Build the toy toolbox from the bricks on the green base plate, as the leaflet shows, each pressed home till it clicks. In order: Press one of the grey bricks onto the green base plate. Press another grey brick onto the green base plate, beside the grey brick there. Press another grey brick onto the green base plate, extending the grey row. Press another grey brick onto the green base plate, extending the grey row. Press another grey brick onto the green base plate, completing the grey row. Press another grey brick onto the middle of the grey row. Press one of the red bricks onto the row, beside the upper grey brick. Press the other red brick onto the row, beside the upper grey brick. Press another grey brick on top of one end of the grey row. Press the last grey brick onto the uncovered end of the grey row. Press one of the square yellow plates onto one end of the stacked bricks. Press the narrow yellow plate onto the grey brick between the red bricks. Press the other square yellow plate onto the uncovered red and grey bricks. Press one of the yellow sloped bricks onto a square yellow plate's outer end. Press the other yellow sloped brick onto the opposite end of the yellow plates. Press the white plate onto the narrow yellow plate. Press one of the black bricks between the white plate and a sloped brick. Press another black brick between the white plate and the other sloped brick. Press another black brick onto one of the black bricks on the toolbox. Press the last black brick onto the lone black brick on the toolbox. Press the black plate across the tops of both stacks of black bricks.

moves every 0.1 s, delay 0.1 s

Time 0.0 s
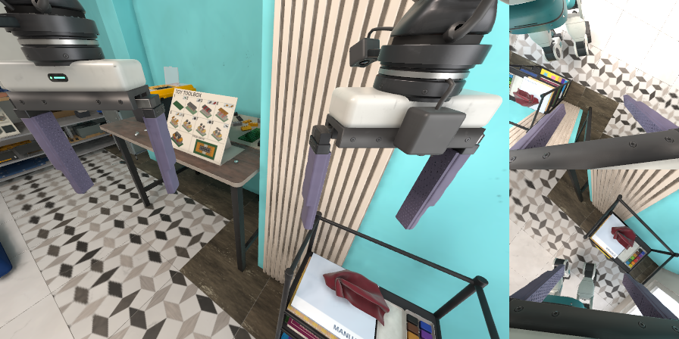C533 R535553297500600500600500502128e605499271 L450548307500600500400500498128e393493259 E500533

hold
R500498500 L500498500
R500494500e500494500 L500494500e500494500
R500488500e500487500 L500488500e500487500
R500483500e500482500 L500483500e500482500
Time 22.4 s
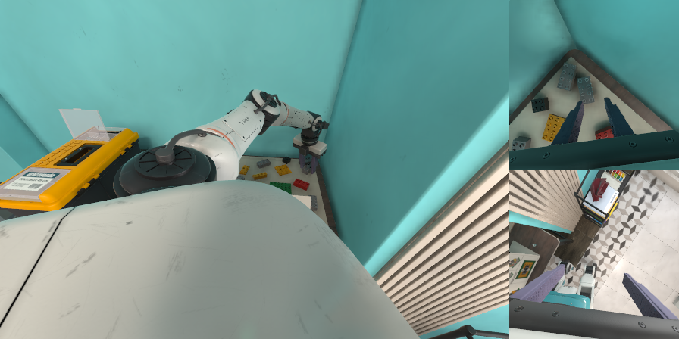C539 R577550215500600500531500405128e572496141 L559641421519596520571501430046e498546359 E573540

L508497515511497488500
L507499513510497490500
L505501508507498493500
L503501504
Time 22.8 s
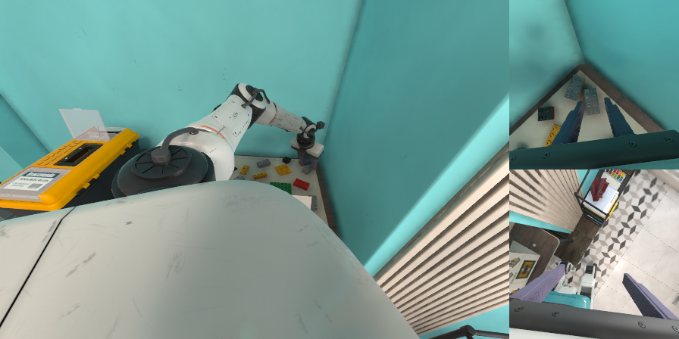C539 R577550215500600500531500405128e572496141 L562640426531589534574500433046e491544361 E573540

hold
hold
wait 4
L499500500
hold
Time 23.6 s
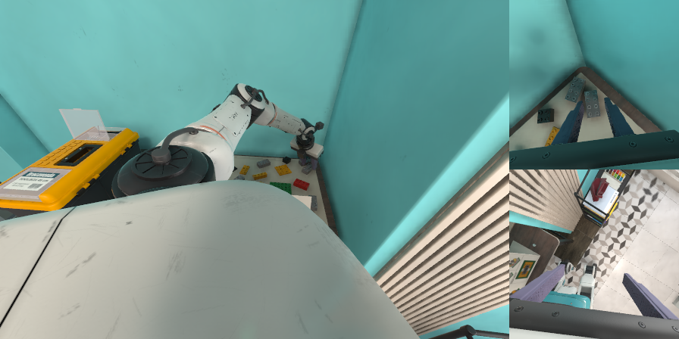C539 R577550215500600500531500405128e572496141 L562640427531588535574500433046e491544361 E573540

hold
hold
L501499503500500500493
L502498505
L502500505500499500500
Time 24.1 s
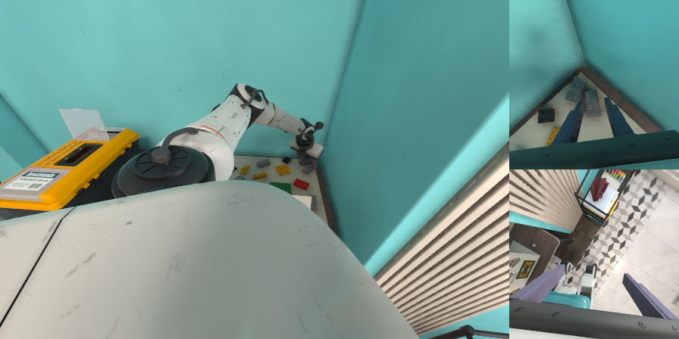C539 R577550215500600500531500405128e572496141 L562640428531588535574500433046e492544361 E573540

L501501505
L501501503
hold
hold
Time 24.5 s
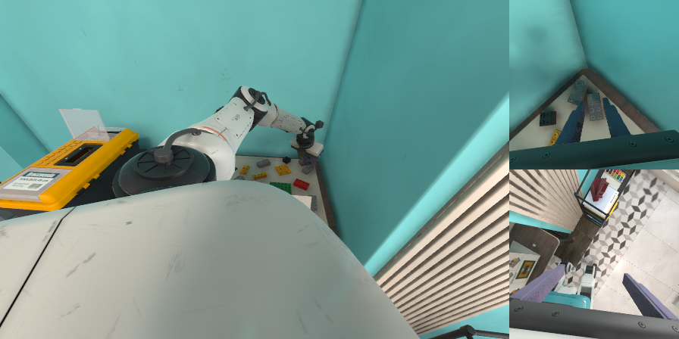C539 R577550215500600500531500405128e572496141 L563640429531588535575500433039e493545360 E573540

hold
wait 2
L500506500
L500512500
L500513501
